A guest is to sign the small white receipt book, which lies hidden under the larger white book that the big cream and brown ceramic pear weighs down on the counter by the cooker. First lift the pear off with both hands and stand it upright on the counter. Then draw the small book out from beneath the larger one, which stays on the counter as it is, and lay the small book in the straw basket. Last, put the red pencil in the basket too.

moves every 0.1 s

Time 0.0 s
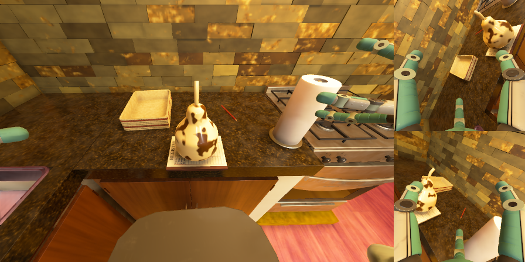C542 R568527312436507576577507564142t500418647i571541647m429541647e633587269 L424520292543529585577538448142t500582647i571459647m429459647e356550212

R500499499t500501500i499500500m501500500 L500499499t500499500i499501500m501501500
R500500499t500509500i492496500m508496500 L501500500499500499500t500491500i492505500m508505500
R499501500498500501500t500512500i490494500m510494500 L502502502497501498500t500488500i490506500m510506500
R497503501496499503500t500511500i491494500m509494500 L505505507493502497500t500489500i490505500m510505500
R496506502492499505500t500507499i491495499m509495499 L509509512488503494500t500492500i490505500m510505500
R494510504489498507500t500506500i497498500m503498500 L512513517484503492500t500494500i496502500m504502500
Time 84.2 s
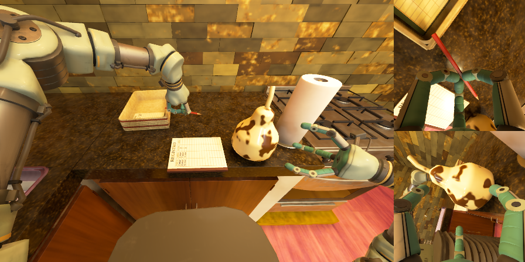C542 R577575318424516563505598482125t500430647i561535647m439535646e610625245 L482583377507595531522469592004t500514633i507496633m493495633e431511309

L455491552505492499500
L454492551505492500500
L451493549506491500500
L448494546506490500500
L445496543507489500500
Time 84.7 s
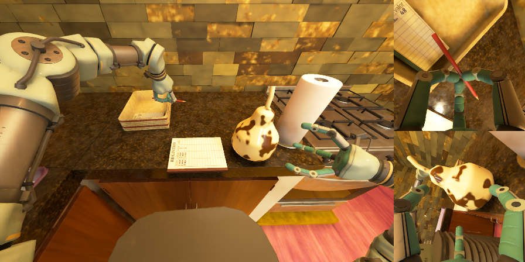C542 R577575317424516563505598482125t500430647i561535647m439535646e610625244 L461580400503592538509462592004t500514633i507496633m493495633e430519312

L441497538507489500500
L439499534507488500500
L438503531506488500500
L441512527506488500500
L453529520505490500500
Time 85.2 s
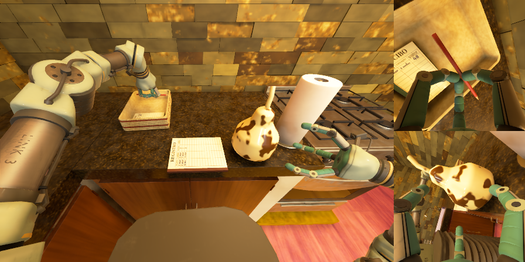C542 R577575317424516563505598482125t500430647i561535647m439535646e610625244 L438582414497589545495454589004t500514633i507496633m493495633e430529316

L467545512504493500500
L482552506
L491550501
L496539498
L499527497
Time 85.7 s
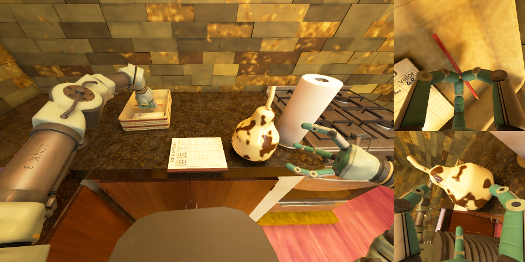C542 R577575317424516563505598482125t500430647i561535647m439535646e610625244 L432601417494588547491452587004t500514633i507496633m493495633e427542318

L500518497
L500513497
hold
hold
L499500497
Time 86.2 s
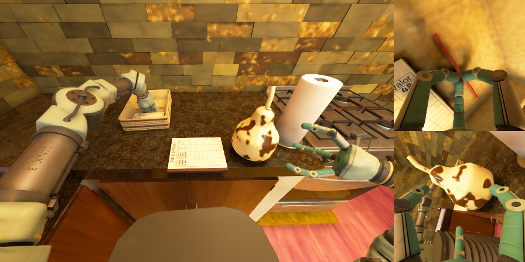C542 R577575317424516563505598482125t500430647i561535647m439535646e610625244 L432605417494588548491452587004t500514633i507496633m493496633e427544318

hold
hold
hold
L499501498i495503496m505503496
Lt500498498i500500498m499500498
Lt500502499i506497500m493497500
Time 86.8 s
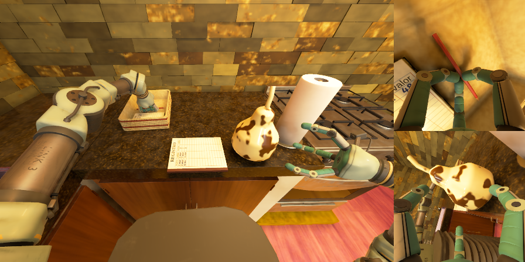C542 R577575317424516563505598482125t500430647i561535647m439535646e610625244 L431605417494588548491452587004t500514633i507496632m493496632e427545319

L500499498t500504499i508495500m491495500
L500498498t500504500i509495502m490495502
L500497497i508495502m492495502
L500493497m494496502
L499487497i504497501
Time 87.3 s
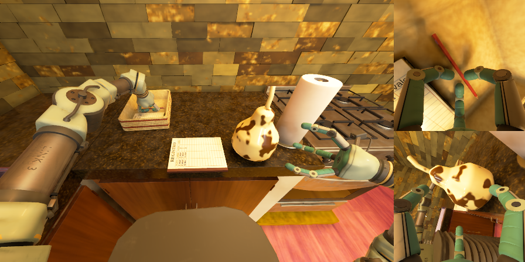C542 R577575317424516563505598482125t500430647i561535647m439535646e610625244 L432604417494588547491452587022t500518633i517491632m483491632e427544318

L499477498m498498501
L499466498i499501500m502501500
L499454497i497502500
L498442496t500505500i502499500m498499500
L493436491t500514500i511494500m489494500
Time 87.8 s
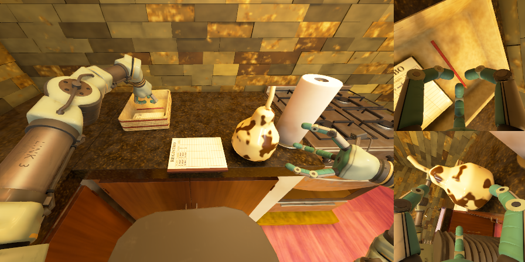C542 R577575317424516563505598482125t500430647i561535647m439535646e610625244 L431589417494588548491452587027t500521633i518490633m482489633e428538318

L487434486t500516505i518489510m482490510
L479440480t500517512i515491511m485491511
L475449477i511494510m489494510
L477462478
L483474482
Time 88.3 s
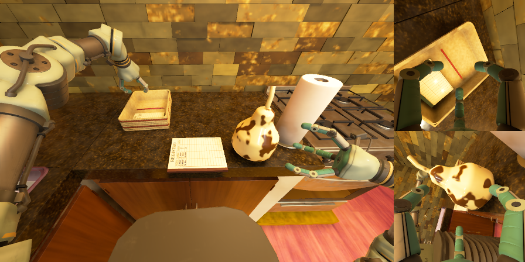C542 R577575317424516563505598482125t500430647i561535647m439535646e610625244 L424568410494588548491452587069t500541645i537479645m463479646e421523312

L490485489
Lt500502500
hold
hold
hold
L499499497
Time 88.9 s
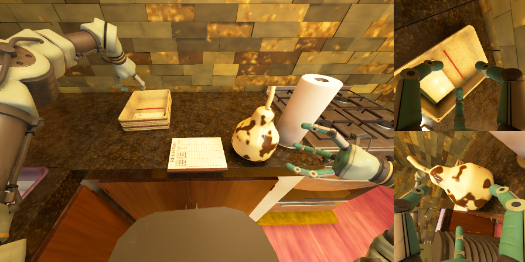C542 R577575317424516563505598482125t500430647i561535647m439535646e610625244 L422565409494588548491452587070t500543645i538479646m462479646e418520310

hold
hold
hold
hold
hold
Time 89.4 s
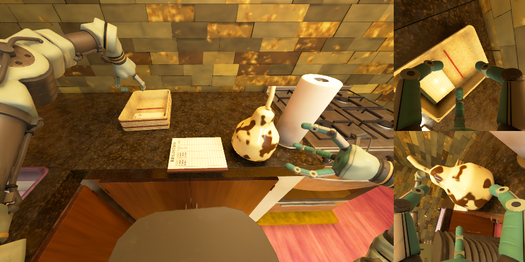C542 R577575317424516563505598482125t500430647i561535647m439535646e610625244 L422565408494588548491452587070t500543645i538479646m462479646e418520310

hold
hold
hold
hold
hold
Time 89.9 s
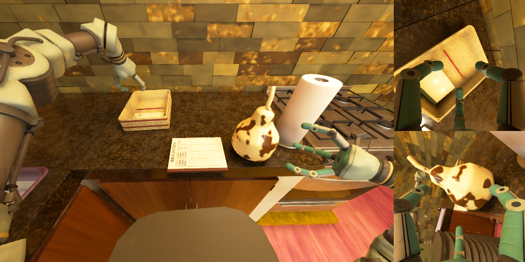C542 R577575317424516563505598482125t500430647i561535647m439535646e610625244 L422565408494588548491452587070t500543645i538479646m462479646e418520310

done
